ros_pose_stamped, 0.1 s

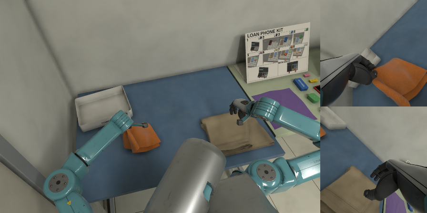R 369 -430 993, 8 -3 -100, 94 -32 9, 41, tips 15 18 124, 22 75 126, 4 75 125. L 618 -17 948, 4 -1 -100, -95 32 -4, 1, tips 20 -57 116, 22 -77 129, 4 -70 126. Base. Camera -5 146 1781, 59 -32 -75, -53 -85 -6
right_pose: {position: {x: 0.3688, y: -0.4302, z: 0.9926}, orientation: {x: 0.813, y: 0.580, z: 0.024, w: 0.036}}
right_gripper: {position: 0.0414}
right_thumb: {thumb_x: 0.0152, thumb_y: 0.0185, thumb_z: 0.1244}
right_index: {index_x: 0.0216, index_y: 0.0751, index_z: 0.1258}
right_middle: {middle_x: 0.0036, middle_y: 0.0747, middle_z: 0.1254}
left_pose: {position: {x: 0.6177, y: -0.0167, z: 0.9478}, orientation: {x: -0.581, y: 0.813, z: -0.013, w: 0.013}}
left_gripper: {position: 0.0012}
left_thumb: {thumb_x: 0.0203, thumb_y: -0.0573, thumb_z: 0.1161}
left_index: {index_x: 0.0219, index_y: -0.0770, index_z: 0.1292}
left_middle: {middle_x: 0.0038, middle_y: -0.0699, middle_z: 0.1262}
base: {forward: 0.0000, left: 0.0000, turn_left: 0.000}

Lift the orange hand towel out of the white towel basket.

right_gripper: {position: 0.0411}
right_thumb: {thumb_x: 0.0156, thumb_y: 0.0190, thumb_z: 0.1241}
right_index: {index_x: 0.0216, index_y: 0.0752, index_z: 0.1257}
right_middle: {middle_x: 0.0037, middle_y: 0.0747, middle_z: 0.1254}
left_pose: {position: {x: 0.6210, y: -0.0099, z: 0.9444}, orientation: {x: -0.582, y: 0.813, z: -0.013, w: 0.013}}
left_gripper: {position: 0.0000}
left_thumb: {thumb_x: 0.0201, thumb_y: -0.0611, thumb_z: 0.1134}
left_index: {index_x: 0.0218, index_y: -0.0733, index_z: 0.1291}
left_middle: {middle_x: 0.0040, middle_y: -0.0662, middle_z: 0.1250}
